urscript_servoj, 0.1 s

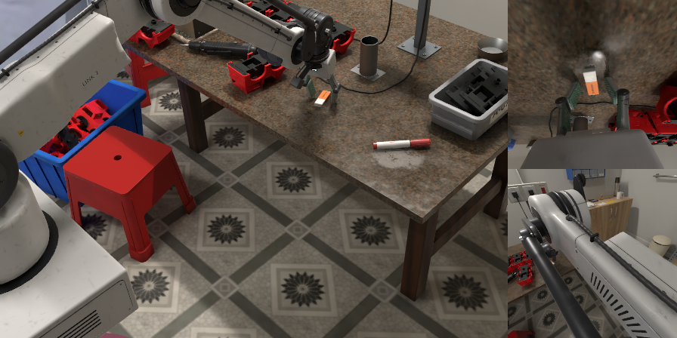R joints -6 79 132 4 76 -14, 932 117 571, 24 9 -97, -34 94 0, 49. Torso joints 225. Camera -95 -805 1571, 47 57 -67, 72 -69 -7
servoj([-0.1118, 1.3770, 2.2963, 0.0630, 1.3189, -0.2401])
rq_move(156)
set_torso([0.225])

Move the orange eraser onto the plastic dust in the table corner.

rq_move(237)
